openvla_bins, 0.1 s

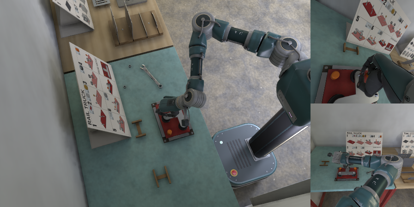R 52 55 1275, -1 42 91, -98 -19 8, 3, tips 18 34 106, 19 58 108, 6 45 65, -10 41 58, -22 41 52. Base. Camera 1245, 0 -42 -91

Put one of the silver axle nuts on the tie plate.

128 128 129 128 128 128 0 128 128 128 128 128 128 128 128 128 128 128 128 128 128 128 128 128 128
